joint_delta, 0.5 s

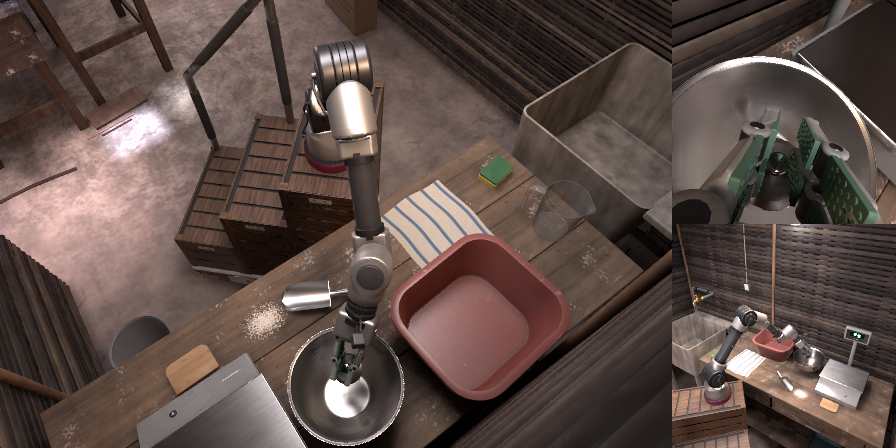R joints 68 30 108 -76 22 -79, 426 -782 182, -13 -64 -75, -98 20 0, 19. Camera 506 -1032 1233, -13 49 -86, 98 18 -5

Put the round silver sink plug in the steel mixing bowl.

R505513496486491510481
